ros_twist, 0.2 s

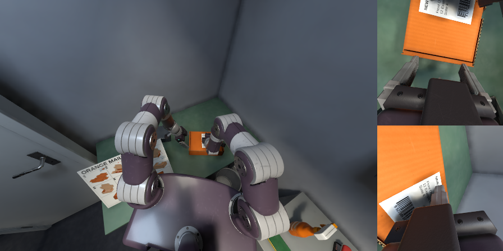R 506 -22 874, 76 15 -64, 62 13 77, 0. L 443 114 865, 9 -46 -88, -98 -19 0, 93. Base. Head 12 54. Camera 12 15 1667, 57 12 -81, 20 -98 0

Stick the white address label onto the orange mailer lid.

right_twist: {linear: {x: -0.102, y: -0.020, z: -0.002}, angular: {x: 0.00, y: 0.00, z: 0.00}}
right_gripper: {position: 0.000}
left_twist: {linear: {x: 0.000, y: 0.000, z: 0.000}, angular: {x: 0.00, y: 0.00, z: 0.00}}
left_gripper: {position: 0.094}
cmd_vel: {linear: {x: 0.000, y: 0.000}, angular: {z: 0.00}}
head: {pan: 0.00, tilt: 0.00}
